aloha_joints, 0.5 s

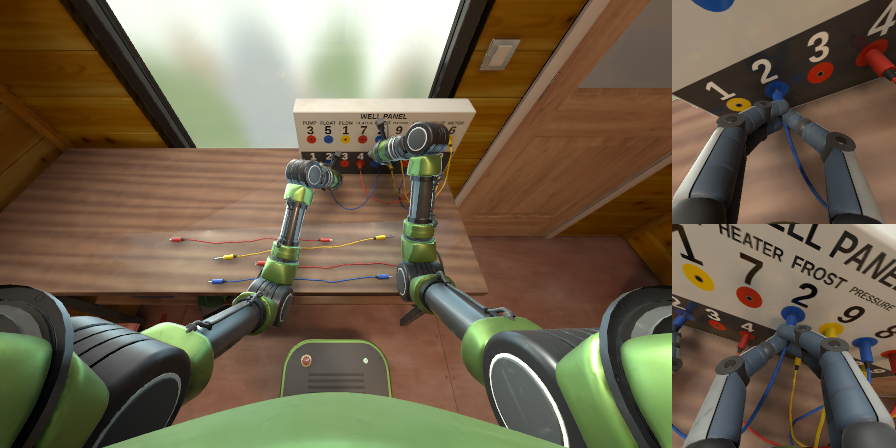R joints -2 30 111 35 -101 66, 718 -144 171, 84 0 -55, 25 -89 38, 0, tips 0 -5 144, 12 1 144, -12 9 148. L joints -16 23 101 24 -81 67, 717 23 67, 84 1 -54, -24 -89 -38, 0, tips 0 7 144, 12 -3 145, -12 -8 147. Torso joints 445. Base. Head 0 56. Camera 104 0 638, 56 0 -83, 0 -100 0
[-0.284, 0.396, 1.769, 0.426, -1.421, 1.170, 0.00, 0.000, 0.007, 0.144, 0.012, -0.003, 0.145, -0.012, -0.008, 0.147, -0.030, 0.521, 1.931, 0.606, -1.762, 1.147, 0.00, 0.000, -0.005, 0.144, 0.012, 0.001, 0.144, -0.012, 0.009, 0.148, 0.445, 0.000, 0.000, 0.000, 0.001, 0.980]

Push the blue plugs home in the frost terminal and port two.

[-0.271, 0.454, 1.672, 0.444, -1.398, 1.140, 0.00, 0.000, -0.012, 0.133, 0.012, 0.009, 0.138, -0.012, 0.011, 0.138, -0.030, 0.565, 1.841, 0.605, -1.725, 1.119, 0.00, 0.000, 0.016, 0.132, 0.012, -0.012, 0.138, -0.012, -0.013, 0.137, 0.445, -0.001, 0.000, 0.000, 0.001, 0.980]
